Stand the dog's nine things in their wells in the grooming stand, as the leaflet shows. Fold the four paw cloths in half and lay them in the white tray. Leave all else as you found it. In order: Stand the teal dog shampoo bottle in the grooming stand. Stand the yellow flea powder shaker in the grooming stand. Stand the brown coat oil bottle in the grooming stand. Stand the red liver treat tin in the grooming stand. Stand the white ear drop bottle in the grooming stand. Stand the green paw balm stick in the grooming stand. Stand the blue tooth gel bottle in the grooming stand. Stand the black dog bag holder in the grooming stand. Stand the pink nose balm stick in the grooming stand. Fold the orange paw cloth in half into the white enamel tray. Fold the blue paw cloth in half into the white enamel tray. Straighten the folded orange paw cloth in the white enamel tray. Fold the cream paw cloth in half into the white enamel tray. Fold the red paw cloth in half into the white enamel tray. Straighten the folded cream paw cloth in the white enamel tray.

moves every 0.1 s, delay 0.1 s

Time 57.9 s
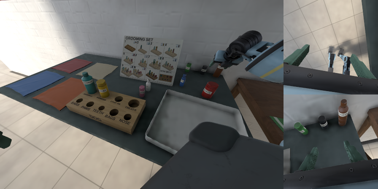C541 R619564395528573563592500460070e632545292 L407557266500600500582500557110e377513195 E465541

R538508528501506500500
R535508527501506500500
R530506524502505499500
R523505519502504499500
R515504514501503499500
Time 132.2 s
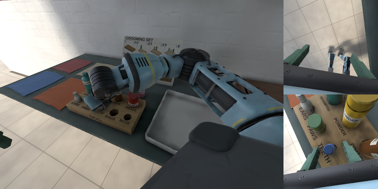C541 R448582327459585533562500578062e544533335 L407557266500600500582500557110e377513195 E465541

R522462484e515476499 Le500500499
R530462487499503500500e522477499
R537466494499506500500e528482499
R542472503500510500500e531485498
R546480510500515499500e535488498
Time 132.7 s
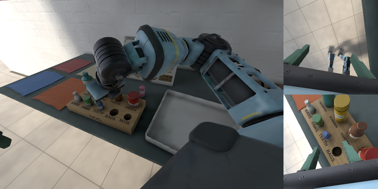C541 R463562322461585535567500574062e557522335 L407556266500600500582500557110e378513195 E465541

R548488515499517500500
R549495519500516500500
R549499524500514500500
R547500527500513500500
R545501530501512500500e543509490
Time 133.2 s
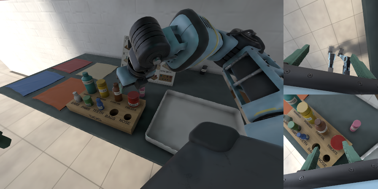C541 R490558332471585545585501553062e580524332 L407557266500600500582500557110e377513195 E465541

R543502532502511500500e541507487
R543502533502511500500
R543502533502511500500
R544501531502511500500
R545501530502511500500
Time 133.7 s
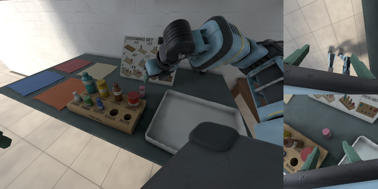C541 R513559349481583552594500534062e601530324 L407557266500600500582500557110e377513195 E465541

R546502527502511500500
R548503525502511500500
R549503524503511500500
R549504522503511500500
R549504521503511500500
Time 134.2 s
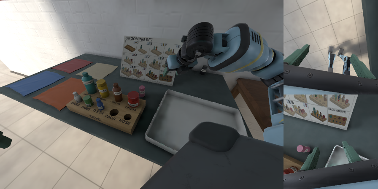C541 R539560364492581558599500514062e617537312 L407557266500600500582500557110e377513195 E465541

R549504521503511500500
R549506522503511500500
R549506522503511500500
R548506523503510500500e513509482 Le500500500
R547506525504510499500e509509486
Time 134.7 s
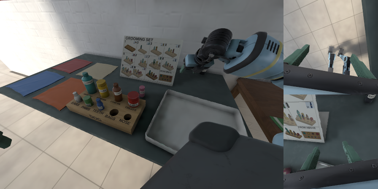C541 R566563376504578563600500493062e627542300 L407557266500600500582500557110e377513195 E465541

R545506528503510499500e506505491
R544507530502509499500e503502495
R542507531502508499500e501501498
R541507533503508499500e499500502
R539507534503508500500
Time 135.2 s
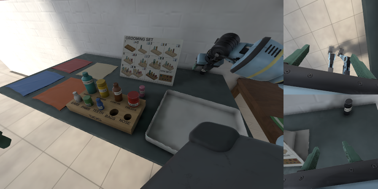C541 R591566392516575565597500476062e628543298 L407556266500600500582500557110e377513195 E465541

R537507535502507500500
R536507537502507499500
R534508537502506499500
R531508535502505499500
R526507532502505499500
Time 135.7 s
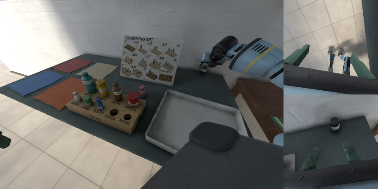C541 R611571412525572564593500464062e623541305 L407556266500600500582500557110e378513195 E465541

R519505526501504499500
R512503519501502500500
R505502510501501500500
hold
hold
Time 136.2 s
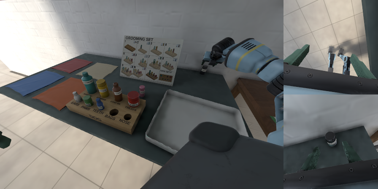C541 R619573422529571564591500459062e618540311 L407556266500600500582500557110e378513195 E465541

hold
R502504503
R504508507
R505513512
R505516514
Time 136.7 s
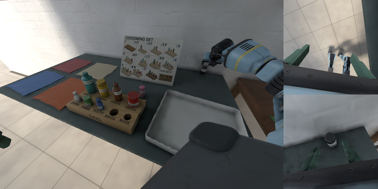C541 R620575424529571564591500459062e616541313 L407556266500600500582500557110e378513195 E465541

R506517515e488498512
R507517515
R507515514
R505515512
R504511510
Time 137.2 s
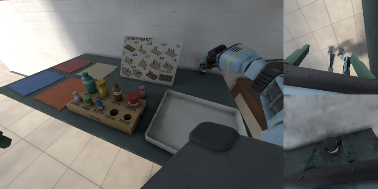C541 R624585432529571564591500459062e607541320 L407557266500600500582500557110e377513195 E465541

R503507507
R502503503
hold
hold
R500500500500500499496
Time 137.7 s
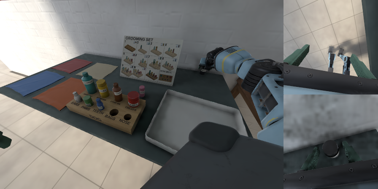C541 R625587435529571564591500459062e605542323 L407557266500600500582500557110e377513195 E465541

hold
R500500500500500500496
hold
R500500500500500500496
hold
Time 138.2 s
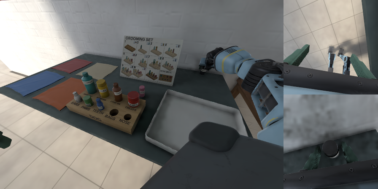C541 R625587435529571564591500459050e605542323 L407557266500600500582500557110e377513195 E465541

R500500500500500500496
hold
R500500500500500500496
hold
R500500500500500500496
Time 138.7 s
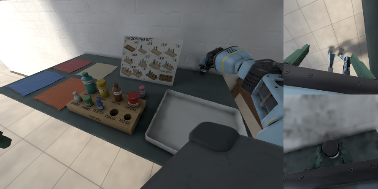C541 R625587435529571564591500459042e605542323 L407557266500600500582500557110e378513195 E465541

hold
R500500500500500500496
hold
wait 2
R499490498
R498479495
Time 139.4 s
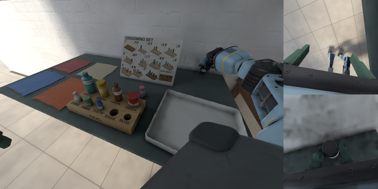C541 R625587435529571564591500459038e605542322 L407557266500600500582500557110e378513195 E465541

R495468488
R490464481500499500500
R483470473500497501500
R478480467500496501500
R473487464500494500500
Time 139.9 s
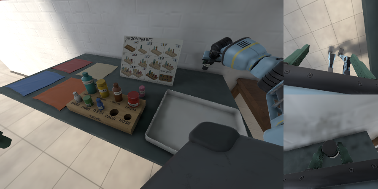C541 R619571424527571565592500461038e618540311 L407557266500600500582500557110e378513195 E465541

R470490462500493500500
R468492462499493500500
R467494463499493500500
R464495465499492501500e511507484
R462496467499492501500e508508487 Le499502500
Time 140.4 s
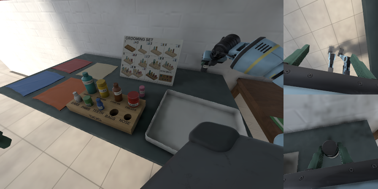C541 R602566404519570568596500473038e628543299 L407557266500600500582500557110e378513195 E465541

R461497468500492500500
R459497470500492500500
R458499471499492500500
R457498472499491501500
R456498473499491501500
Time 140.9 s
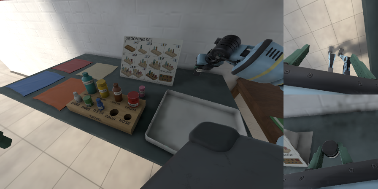C541 R580564387509570571599500488038e630544296 L407557266500600500582500557110e377514195 E465541

R456498473499491500500
R456498473500491500500
R456497474500490500500
R456497473500490500500
R456496473500490500500
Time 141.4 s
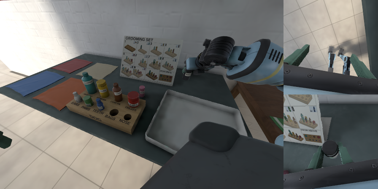C541 R557562372496570571600500506038e626541301 L407557266500600500582500557110e377514195 E465541

R457496473499490500500
R457494473499490501500
R456494473500489501500
R456494474500489500500e478488522 Le500501500
R456494474500489500500
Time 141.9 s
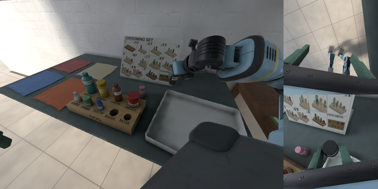C541 R533560356482571569597500525038e616537313 L407557266500600500582500557110e377514195 E465541

R456493474500489500500
R456496472499489500500
R457496472500489500500
R458498471500490500500
R458499470500491501500e461484519
